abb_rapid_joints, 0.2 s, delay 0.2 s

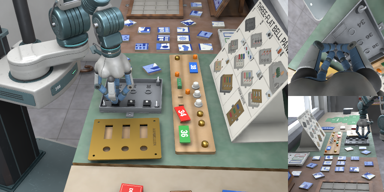R joints -43 75 0 134 0 46 -50, 408 -29 40, 0 1 -100, 95 30 0, 14, tips 0 -17 157, 16 0 158, 0 16 157, -18 0 157. Torso joints 502. Base. Camera 851 -860 725, -31 74 -59, 93 36 -3
MoveAbsJ [-43.0,75.5,0.3,133.9,-0.4,45.9,-49.9], vmax, fine, tool0;
g_MoveTo 14.5;
Set_thumb [0.0,-17.3,157.2];
Set_index [15.7,0.0,157.5];
Set_middle [0.0,16.2,157.4];
Set_ring [-17.9,0.0,157.2];
Set_torso [501.8];
Set_base [0.0,0.0,0.0];

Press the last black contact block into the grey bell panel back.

g_MoveTo 0.0;
Set_thumb [0.0,-10.3,157.2];
Set_index [7.9,0.0,157.6];
Set_middle [0.0,8.5,157.5];
Set_ring [-10.6,0.0,157.3];
